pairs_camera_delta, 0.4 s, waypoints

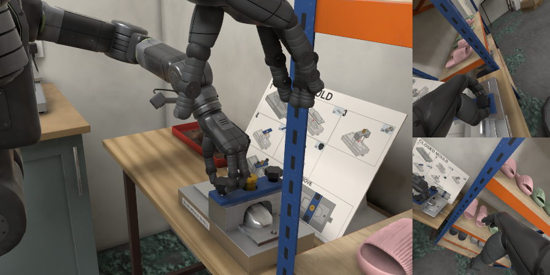R 33 -38 414, 1 93 37, 92 -15 37, 96, tips 15 -12 123, 21 106 124, 4 106 125, -13 107 122, -28 104 102. L 33 88 836, 1 93 36, -71 -25 66, 30, tips 16 -24 124, 23 -69 125, 6 -69 125, -10 -43 56, -22 -42 51. Base. Camera 524, -1 -93 -37

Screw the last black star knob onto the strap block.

R: position x=+0 y=+0 z=+0 | L: position x=+1 y=+0 z=+1 rotation rx=+0.2 ry=-0.1 rz=-0.1 grip=+6 thumb thumb_x=+0 thumb_y=+4 thumb_z=+0 index index_x=-1 index_y=-4 index_z=+0 middle middle_x=+0 middle_y=-4 middle_z=+0 ring ring_x=+0 ring_y=+0 ring_z=+0 little little_x=+1 little_y=+1 little_z=+1 | base forward=+0 left=+0 turn_left=+0.0
